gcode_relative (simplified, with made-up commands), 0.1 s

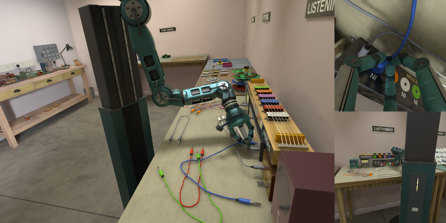R 458 173 44, 38 12 -92, -54 83 -12, 7, tips 0 -18 152, 8 4 149, -8 4 149. Base. Camera 691 -561 505, -62 68 -38, 76 64 -10

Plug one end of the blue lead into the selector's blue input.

G91 G1 X3.7 Y1.4 Z0.6 A0.0 B0.0 C0.0 S10.5
